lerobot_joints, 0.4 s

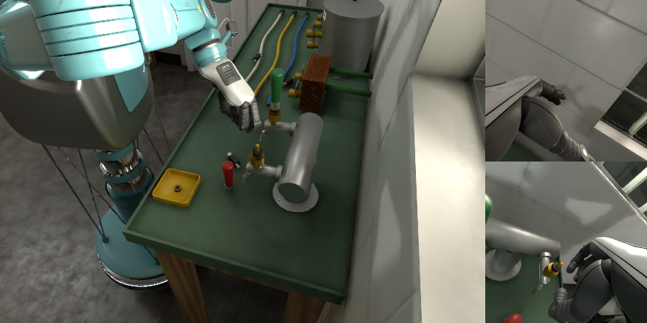R joints 125 40 -120 131 75 -95 137, 418 -230 251, 0 0 -100, 64 -77 0, 18, tips 17 23 106, 17 70 108, 6 44 74. L joints 77 7 -28 123 30 -102 108, 486 -3 551, 36 -86 -35, -92 -38 -1, 96, tips 15 12 123, 21 -106 124, 4 -106 125. Torso joints 336. Base. Camera 453 -746 704, -4 68 -74, 100 4 -2
{"right_j1.pos": 125.1, "right_j2.pos": 40.2, "right_j3.pos": -119.8, "right_j4.pos": 131.1, "right_j5.pos": 74.6, "right_j6.pos": -95.1, "right_j7.pos": 137.0, "right_grip.pos": 19, "right_thumb_x.pos": 16.7, "right_thumb_y.pos": 23.4, "right_thumb_z.pos": 106.4, "right_index_x.pos": 17.2, "right_index_y.pos": 69.7, "right_index_z.pos": 107.7, "right_middle_x.pos": 6.5, "right_middle_y.pos": 43.5, "right_middle_z.pos": 74.4, "left_j1.pos": 76.7, "left_j2.pos": 7.0, "left_j3.pos": -28.5, "left_j4.pos": 122.7, "left_j5.pos": 29.8, "left_j6.pos": -101.7, "left_j7.pos": 108.1, "left_grip.pos": 100, "left_thumb_x.pos": 15.2, "left_thumb_y.pos": 11.9, "left_thumb_z.pos": 123.1, "left_index_x.pos": 21.2, "left_index_y.pos": -105.6, "left_index_z.pos": 124.3, "left_middle_x.pos": 4.1, "left_middle_y.pos": -106.2, "left_middle_z.pos": 125.3, "t1.pos": 336.2, "forward.pos": 0.0, "left.pos": 0.0, "turn_left.pos": 0.0}

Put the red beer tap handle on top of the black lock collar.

{"right_j1.pos": 118.9, "right_j2.pos": 55.9, "right_j3.pos": -124.6, "right_j4.pos": 143.3, "right_j5.pos": 47.1, "right_j6.pos": -73.5, "right_j7.pos": 100.4, "right_grip.pos": 19, "right_thumb_x.pos": 16.3, "right_thumb_y.pos": 23.5, "right_thumb_z.pos": 106.4, "right_index_x.pos": 17.2, "right_index_y.pos": 69.8, "right_index_z.pos": 107.6, "right_middle_x.pos": 5.7, "right_middle_y.pos": 43.5, "right_middle_z.pos": 74.4, "left_j1.pos": 76.6, "left_j2.pos": 7.0, "left_j3.pos": -28.6, "left_j4.pos": 122.7, "left_j5.pos": 29.7, "left_j6.pos": -101.7, "left_j7.pos": 108.2, "left_grip.pos": 100, "left_thumb_x.pos": 15.1, "left_thumb_y.pos": 11.9, "left_thumb_z.pos": 123.1, "left_index_x.pos": 21.2, "left_index_y.pos": -105.6, "left_index_z.pos": 124.3, "left_middle_x.pos": 4.1, "left_middle_y.pos": -106.1, "left_middle_z.pos": 125.3, "t1.pos": 337.2, "forward.pos": 0.0, "left.pos": 0.0, "turn_left.pos": 0.0}
